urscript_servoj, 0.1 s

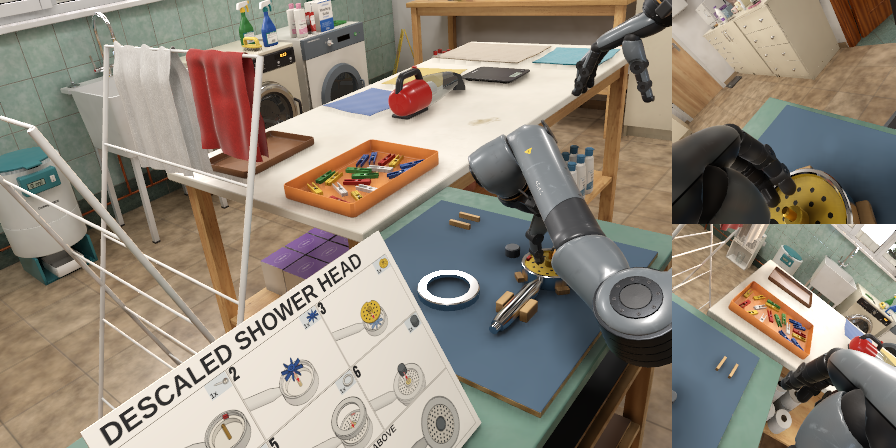R joints 97 52 -61 121 76 -97 88, 505 11 314, 0 0 -100, 100 0 0, 96, tips 17 -13 122, 29 106 123, 6 107 125, -18 107 121. L joints 38 53 -26 103 101 -92 -60, 512 176 63, -3 0 -100, 28 96 0, 31, tips 16 -23 123, 26 -71 125, 6 -71 124, -13 -40 66. Torso joints 625. Base. Camera 40 1001 633, 71 -54 -46, -65 -75 -13
servoj([1.7013, 0.9145, -1.0721, 2.1120, 1.3235, -1.6918, 1.5309]) # right
rq_move(0) # right
set_thumb([0.017, -0.013, 0.122]) # right
set_index([0.029, 0.106, 0.123]) # right
set_middle([0.006, 0.107, 0.125]) # right
set_ring([-0.018, 0.107, 0.121]) # right
servoj([0.6599, 0.9299, -0.4615, 1.8034, 1.7649, -1.6116, -1.0431]) # left
rq_move(172) # left
set_thumb([0.016, -0.023, 0.123]) # left
set_index([0.026, -0.071, 0.125]) # left
set_middle([0.006, -0.071, 0.124]) # left
set_ring([-0.013, -0.040, 0.066]) # left
set_torso([0.625])
set_base([0.000, 0.000, 0.0000])

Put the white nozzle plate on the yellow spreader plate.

servoj([0.6823, 0.9471, -0.4332, 1.8297, 1.7900, -1.6328, -1.0093]) # left
rq_move(171) # left
set_index([0.026, -0.072, 0.125]) # left
set_ring([-0.013, -0.041, 0.066]) # left
